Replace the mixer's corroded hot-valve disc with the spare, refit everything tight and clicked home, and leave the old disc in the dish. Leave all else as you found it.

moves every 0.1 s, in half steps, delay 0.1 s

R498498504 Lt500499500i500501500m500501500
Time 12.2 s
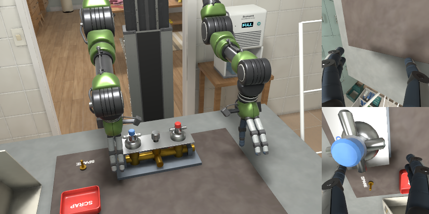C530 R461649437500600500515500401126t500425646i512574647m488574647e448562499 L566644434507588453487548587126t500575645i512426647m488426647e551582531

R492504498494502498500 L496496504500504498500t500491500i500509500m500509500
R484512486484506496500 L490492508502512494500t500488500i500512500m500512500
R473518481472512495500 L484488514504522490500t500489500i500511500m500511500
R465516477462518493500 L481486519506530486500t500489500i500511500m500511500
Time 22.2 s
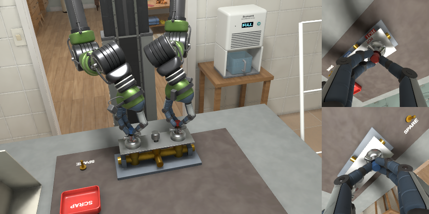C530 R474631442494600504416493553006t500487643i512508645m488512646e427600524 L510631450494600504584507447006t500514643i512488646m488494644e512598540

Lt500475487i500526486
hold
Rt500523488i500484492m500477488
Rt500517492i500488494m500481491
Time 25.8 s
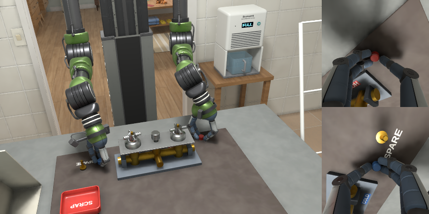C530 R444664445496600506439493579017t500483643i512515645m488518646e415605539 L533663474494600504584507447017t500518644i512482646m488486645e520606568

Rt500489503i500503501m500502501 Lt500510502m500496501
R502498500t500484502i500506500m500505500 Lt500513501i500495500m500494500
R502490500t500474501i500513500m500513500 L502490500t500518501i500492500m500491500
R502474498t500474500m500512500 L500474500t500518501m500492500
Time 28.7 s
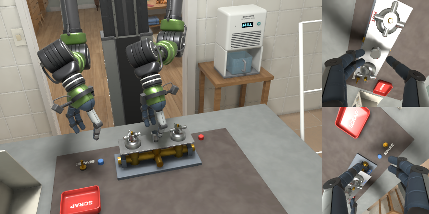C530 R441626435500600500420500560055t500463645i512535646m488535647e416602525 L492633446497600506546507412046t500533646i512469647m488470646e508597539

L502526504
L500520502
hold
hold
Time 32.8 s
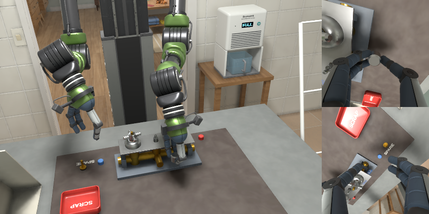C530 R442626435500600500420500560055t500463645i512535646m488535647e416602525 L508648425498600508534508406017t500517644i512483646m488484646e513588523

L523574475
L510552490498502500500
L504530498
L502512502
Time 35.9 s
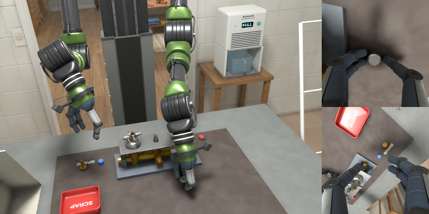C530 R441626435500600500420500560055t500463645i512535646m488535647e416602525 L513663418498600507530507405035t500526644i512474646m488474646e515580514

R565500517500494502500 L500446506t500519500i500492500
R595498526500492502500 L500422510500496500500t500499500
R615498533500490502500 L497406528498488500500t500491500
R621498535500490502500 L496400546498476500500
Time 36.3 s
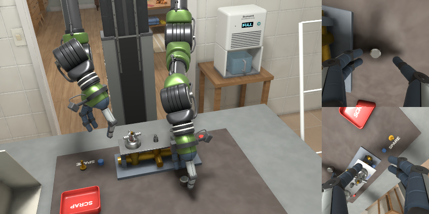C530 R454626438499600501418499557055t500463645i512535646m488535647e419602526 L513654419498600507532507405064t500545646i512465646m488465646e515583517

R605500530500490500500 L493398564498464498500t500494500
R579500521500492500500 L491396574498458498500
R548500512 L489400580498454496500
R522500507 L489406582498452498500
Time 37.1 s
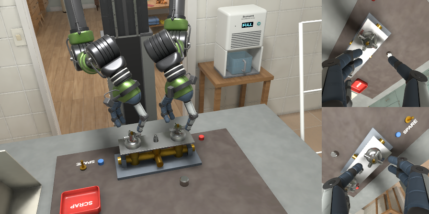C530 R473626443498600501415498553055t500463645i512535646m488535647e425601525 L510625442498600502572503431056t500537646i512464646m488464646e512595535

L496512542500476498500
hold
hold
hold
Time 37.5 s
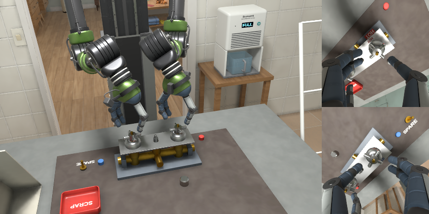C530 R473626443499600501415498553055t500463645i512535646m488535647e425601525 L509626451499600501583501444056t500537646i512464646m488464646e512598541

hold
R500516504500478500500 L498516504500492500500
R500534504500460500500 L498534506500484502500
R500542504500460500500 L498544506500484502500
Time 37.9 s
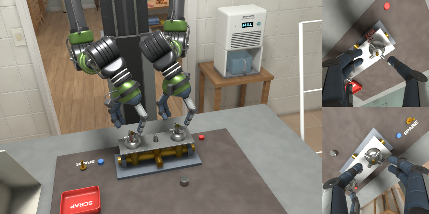C530 R473627443498600501413498550055t500463645i512535646m488535647e425601525 L509627451499600501584502445056t500537646i512464646m488464646e511598541

R500540502500472500500 L498540504500490500500
R500532502500486500500 L500532502
R500524502t500504500i500496500m500496500 L500524502t500496500i500504500m500504500
R500512502t500512500i500488500m500488500 Lt500488500i500512500m500512500
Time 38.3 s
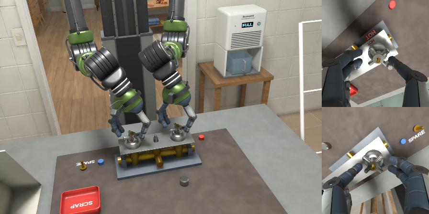C530 R473635443498600501405498532055t500463645i512535646m488535647e424601525 L509635451498600501588502452056t500537646i512464646m488464646e511598542

Rt500512500m500488500 L500506504t500488500
Rt500512500i500488500m500488500 Lt500487500i500512500m500512500
Rt500502500i500499500m500498500 Lt500498499i500501500m500501500
Rt500504499i500497499m500497499 Lt500495498i500502499m500502499
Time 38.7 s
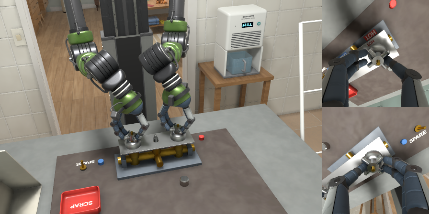C530 R473636443498600501405498531031t500475646i512524647m488524647e424601525 L509636451498600501588502452031t500525646i512476647m488477647e512599542

Rt500507497i500494498m500494498 Lt500492497i500505498m500504498
Rt500509497i500492498m500493498 Lt500490497i500507498m500506498
Rt500509497i500492498m500492498
Rt500508498 Lm500506499
Lt500491498i500506499
Lm500505499
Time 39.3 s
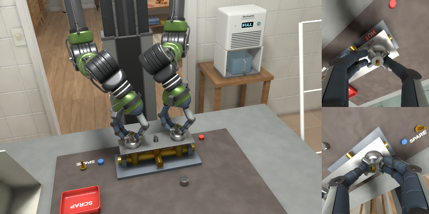C530 R473636443498600501405498531029t500477645i512523646m488523646e424601525 L509636451498600501588502452029t500524645i512477646m488478646e512599542

hold
hold
R500482502 L498480502
R500464502 L498462502
R500444502 L498444502
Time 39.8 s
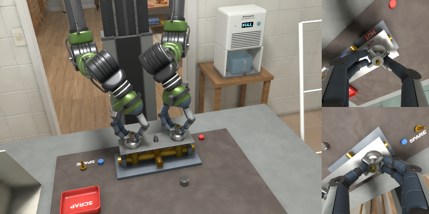C530 R473636443498600501405498531029t500477645i512523646m488522646e424601525 L509636451498600501588502452029t500524645i512477646m488478646e512599542

R498434502 L500436502
R494438502 L504440498
R484452497500502500500 L510452490500498500500
R466480491500504500500 L523478479500496500500
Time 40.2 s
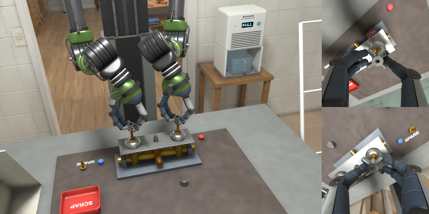C530 R472626442498600500405498531029t500477645i512523646m488522646e425600523 L509626451498600501588502452029t500523645i512477646m488478646e511597540

R449506484500508500500 L533504465500494500500
R429534477500510500500 L546534452500494500500
R413554472500512500500 L554558442500494500500
R405566470500514500500 L558574440500492500500
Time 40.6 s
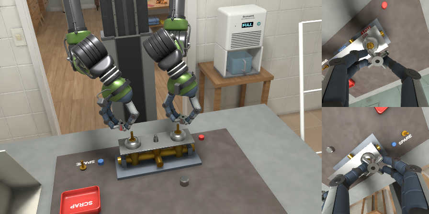C530 R464625440498600500406498535029t500477645i512523646m488522646e423600522 L514625445498600501589502454029t500523645i512477646m488478646e512595535

R403568470500514500500 L558584442500492500500
R403570470500514502500 L554588444498492500500
R403572470500514502500 L552592446498494500500
R403572470500514502500 L550592450498494500500
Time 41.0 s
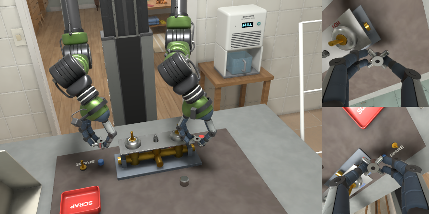C530 R448637434499600501410498543029t500477645i512523646m488522646e417601524 L524640434498600502591503458029t500523645i512477646m488478646e516591527

R405570470498514500500 L546590454498494500500
R411568472498512500500 L533582467
R421566477498510500500 L519570481
R443562484498508502500 L508548494
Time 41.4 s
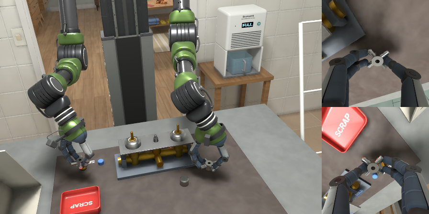C530 R431651428499600501414498550029t500477645i512523646m488522646e413601523 L532656425498600502592503462029t500523645i512477646m488478646e518582516

R464558493 L504526500
R484542497 L502510504
R494526502500502500500 L502502504
hold
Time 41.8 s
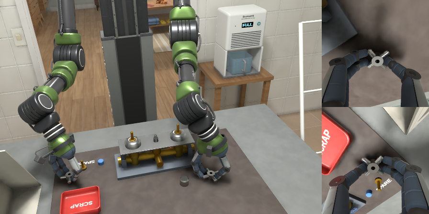C530 R423661426498600501415498553029t500477645i512523646m488522646e411600521 L533663424498600501592502462029t500523645i512477646m488478646e519579513

R502502502
hold
hold
hold
hold
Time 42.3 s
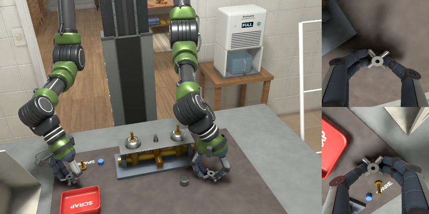C530 R422663425498600501416498554029t500477645i512523646m488522646e411600521 L533663424498600501592502462029t500523645i512477646m488478646e519579513

hold
L502496504
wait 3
Rt500504499i500496499m500497499 Lt500496499i500504499m500503500
Rt500501500i500499500m500499500 Lt500501500i500501500m500501500
Rt500498500i500502500m500502500 Lt500502500i500498500m500499500
Rt500497500i500503500m500503500 Lt500503500i500497500m500497500
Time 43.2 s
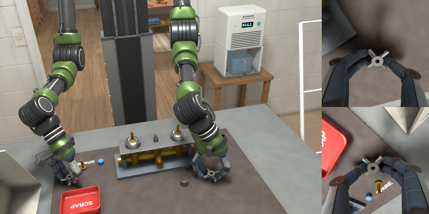C530 R423663425498600501416498554030t500476645i512523646m488523646e411600521 L534663424498600501592502462030t500524645i512476646m488477646e519579513

Rt500496500i500504500m500504500 Lt500503500i500496500m500496500
Rt500493500i500507500m500508500 Lt500507500i500493500m500492500
Lt500507500
Rt500495500
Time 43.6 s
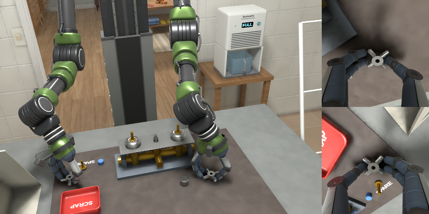C530 R422663425499600501416498554039t500472645i512528646m488527647e411600521 L533663424498600501592502462038t500528645i512472647m488473646e519579513

Lm500497500
Ri500501500
R500490502t500495500i500505500m500505500 L500488504t500505500i500495500m500494500
R500474502i500505500m500505500 L500472504
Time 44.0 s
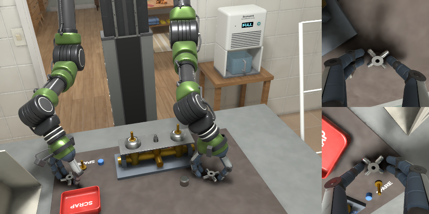C530 R423663425499600501416498554048t500467645i512532646m488532647e411600521 L534663424498600501592502462048t500533645i512468647m488468646e519579513

R506456504 L498452508498502500500
R516442509498502500500 L496434512498508500500
R535436515500506500500 L485420523500520500500
R559438522500510500500 L473408535500536500500
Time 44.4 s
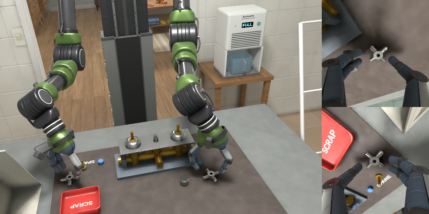C530 R423657426499600501416498554056t500463645i512536646m488536647e411600522 L533656425498600500592502460057t500538645i512464647m488463646e519583517

R583442529500514500500 L462406548500550498500
R599444534500516500500 L456408554500560498500
R607442536498518498500 L452414558500564500500
R609442538498518498500 L452422556500564500500
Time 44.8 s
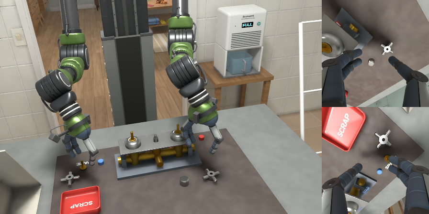C530 R438645431499600501421498561057t500462645i512536646m488537647e414602526 L526638433499600500575501434058t500538645i512464647m488463646e517592529

R607442538500518498500 L452436558500564500500
R607440536500518500500 L450452556500562500500
R605442536500518500500 L452468554500562500500
R601444534500516498500 L454482552500558500500
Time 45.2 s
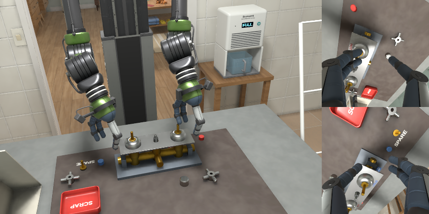C530 R457635437499600500429499570057t500462645i512536646m488537647e419602529 L517627443500600500544500410058t500538645i512464647m488463646e516598540

R587452530500514498500 L462492546500550500500
R567464525500510498500 L471498535500538500500
R541478518 L481500523500524500500
R520488509500504500500
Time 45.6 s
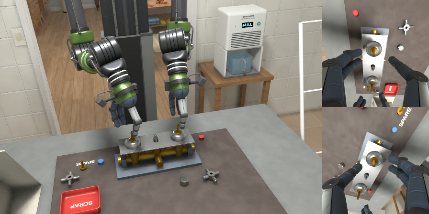C530 R472627442500600500434500575057t500462645i512536646m488537647e425602528 L511626450501600500517500401058t500538645i512464647m488463646e516601547

hold
hold
hold
hold
hold
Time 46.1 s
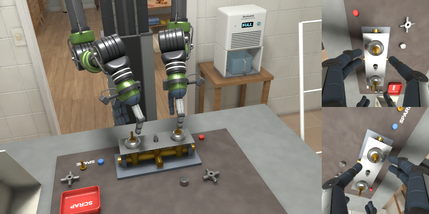C530 R473626442500600500435499576057t500462645i512536646m488537647e426601528 L510626451500600500514500401058t500538645i512464647m488463646e516601549

hold
L498500502
hold
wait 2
R502528502498502500500 L500526500500504502500
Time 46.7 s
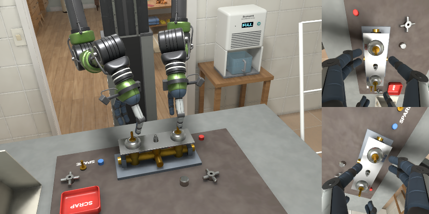C530 R473626442500600500435499576057t500462645i512536646m488537647e426601528 L510626451500600500514500401058t500538645i512464647m488463646e516601549

R502556504498504500500 L500554500500508502500
R502570504500506500500 L500570502
R500564504 L500566502498506500500
R500552502 L500552502
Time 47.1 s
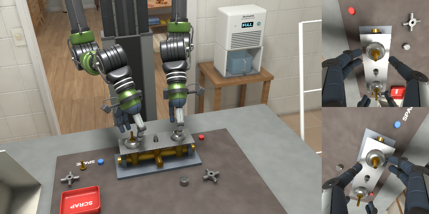C530 R474634442500600500437500578057t500462645i512536646m488537647e425602530 L510634450499600501511501401058t500538645i512464647m488463646e516602550

R500538502498502498500 L500538502
R500522502 L500522504
hold
hold
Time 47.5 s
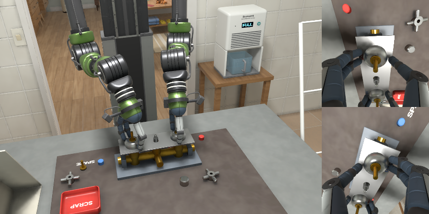C530 R474642442500600500438500579057t500462645i512536646m488537647e424603532 L510642450500600500509500400058t500538645i512464647m488463646e517603553

Rt500504500i500496500m500496500 L500498502t500496500i500504500m500504500
Ri500498500m500498500 Lt500490500i500505500m500511500
Rt500504500i500497500m500496500 Lt500493500
Rt500509499i500493499m500492499 Lt500495500i500505500m500505500
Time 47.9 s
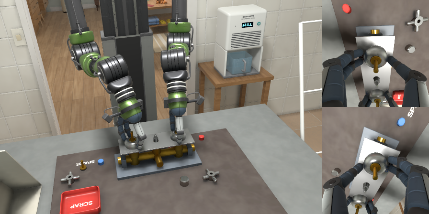C530 R474642442500600500438500579053t500465645i512535646m488535647e424603532 L510642451500600500509500400052t500535645i512466647m488466646e517603553

Rt500513497i500489498m500488498 Lt500501500i500505500m500503500
Rt500513497i500489498m500489498 Li500505500m500499500
Rt500513497i500489498m500490498 Lt500496499i500501499m500503499
Lt500489498i500504499m500506499
Lt500484496i500508498m500510498
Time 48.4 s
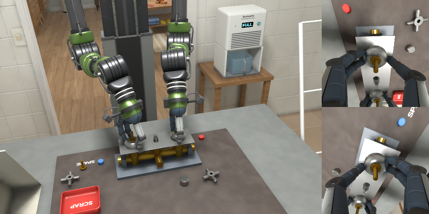C530 R474642442500600500438500579043t500470644i512530646m488530646e424603532 L510642450500600500509500400044t500532645i512471646m488472646e517603553

Lm500510498
Lt500485496i500509498m500511498
hold
Lt500486497
Li500509498
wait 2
R500498504500456500500t500518495i500485497m500485497 L502498502500456500500t500480494i500514497m500515496
R500496504500410502500t500521493i500483496m500484496 L502498502502412500500t500477493i500516496m500517495
R500496502500378500500t500522493i500482496m500484496 L502498502500380500500t500476492m500518495
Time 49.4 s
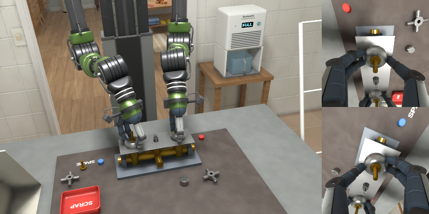C530 R474642442500600500437500578043t500470644i512530646m488530646e424603532 L510642450500600500510500401042t500531645i512472646m488473646e516603553

R500496502500370500500i500483496 L502496502500370498500
R500496502500368498500m500484496 L502496502500368498500i500516496
R500496502500368498500 L502496502500368498500t500477493
R500496502500368498500 L500496502500368498500
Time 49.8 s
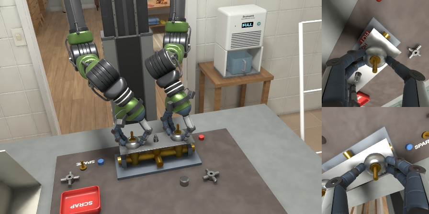C530 R474642442499600500400499509042t500470644i512530646m488529646e425600524 L510642450499600500578501438041t500530645i512472646m488473646e513600545

R502496502500374498500 L500496504500376498500
R502496502502406498500 L500496504502408498500
R502496502502444500500t500516496i500487497m500488497 L500496504502446498500t500483495i500512497m500514496
R502496502500474500500t500505499i500495499m500496499 L500496504502476500500t500494499i500504499m500505499
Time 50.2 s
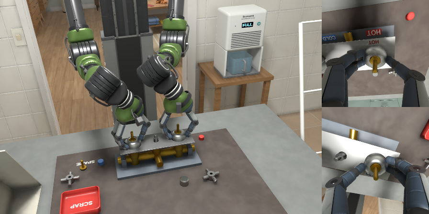C530 R474642442500600499417499445042t500471644i512530646m488529646e428595513 L510642450499600499600501501041t500530645i512472646m488473646e510594534

R502496502500496500500t500499500i500501500m500501500 L500496504500498500500t500501500i500499500m500499500
R502496502500540500500t500498500i500502500m500502500 L500498502500542500500t500502500i500498500m500498500
R500498502500586500500t500497500i500503500m500503500 L500498502500586500500t500503500i500497500m500497500
R500498504500616500500t500497500i500503500m500503500 L500498504500618500500t500504500i500496500m500496500
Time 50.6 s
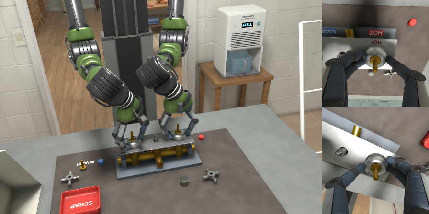C530 R474642442500600500422500437045t500469644i512531646m488531646e429594512 L510642450499600500599500510045t500532645i512470646m488471646e510594533

R500498506500628498500 L500498504498628500500t500504500i500495500m500493500
R500498504498630498500t500498500m500501500 L502498504496632500500t500502500
R500498502498630498500t500499500i500501500m500501500 L502498500496632500500m500497500
R502498502498630500500i500501500 L502498500496632500500
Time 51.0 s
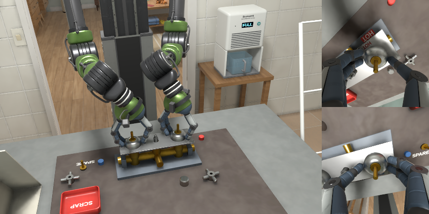C530 R474642443499600500400499506051t500466644i512534646m488534646e425600523 L510642451499600501581501441054t500536645i512466646m488465646e512600544

R502498500498624500500t500503501i500496500m500496500 L502498498496626500500t500496500i500504500m500504500
R502498500498592498500t500504501 L502496498496594500500m500505500
R502498502498556498500t500504501 L500496500496556502500t500495500i500505500m500505500
R500498502498524500500t500505500i500500501m500496500 L498496500t500501500i500505500m500505500
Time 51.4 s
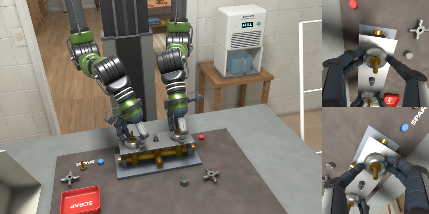C530 R474642442500600500430500571048t500467645i512532646m488532646e424603531 L510642450500600501520501402050t500534645i512467646m488467647e516602552

R500500502498502502500i500497500m500498500 L500500502498502502500i500505500m500505500
R500500502500458502500t500512497i500490498m500491498 L500500502500458500500t500497500i500502500m500502500
R498500504500414502500t500519494i500483496m500484497 L500500502500414500500t500487497i500508498m500508498
R498500502500382500500t500522492i500482495m500483495 L500498500500384500500t500478494i500514496m500514496
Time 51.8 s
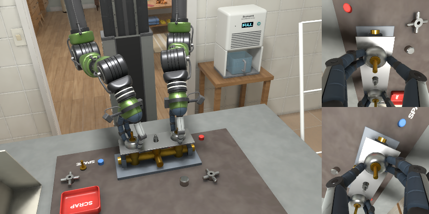C530 R474642442500600500432500574044t500470645i512531647m488530646e424603531 L510642450499600500517500401046t500534645i512471647m488471647e516603552

R498498502500372498500t500523492i500481495m500482496 L500498502500372498500t500476493i500516496m500517496
R500498502500368498500 L500498502500370498500i500517495m500517495
R500498502500368498500t500522493 L500496502500368498500
R500498500500368498500 L498496502500368498500
